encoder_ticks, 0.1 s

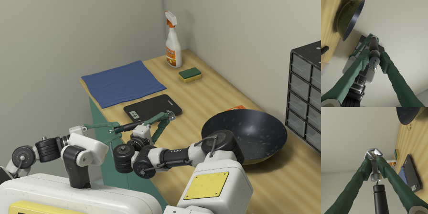R joints 125 3 -113 95 23 -104 -3, 743 -1 216, 98 -21 0, -1 -5 -100, 12. L joints 54 30 -5 118 -46 -5 168, 648 144 209, 60 -80 6, 28 27 92, 21. Torso joints 371. Camera -717 -575 1310, 77 31 -55, 33 -94 -7
3469,2083,760,3133,2308,864,2015,12,2664,2389,1988,3391,1524,1995,3961,21,371

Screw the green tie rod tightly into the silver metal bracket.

3469,2084,760,3133,2308,865,2016,0,2668,2387,1985,3388,1524,1993,3959,0,371
